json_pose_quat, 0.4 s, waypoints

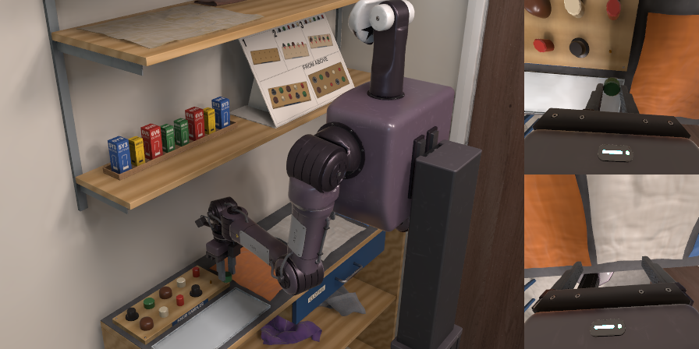R 393 -265 922, 0 0 -100, 0 -100 0, 110. L 467 99 898, -1 0 -100, 0 -100 0, 31. Base. Camera -575 1154 1966, 58 -68 -45, -76 -64 -1
{"right": {"position": [0.393, -0.265, 0.922], "rotation": [0.000, -1.000, 0.000, 0.001], "gripper": 0.110}, "left": {"position": [0.467, 0.099, 0.898], "rotation": [0.000, -1.000, 0.002, 0.004], "gripper": 0.031}, "base": [0.000, 0.000, 0.000]}

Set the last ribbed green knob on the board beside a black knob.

{"right": {"position": [0.392, -0.265, 0.922]}, "left": {"position": [0.525, 0.106, 0.888], "rotation": [0.000, -1.000, 0.002, 0.001], "gripper": 0.000}}
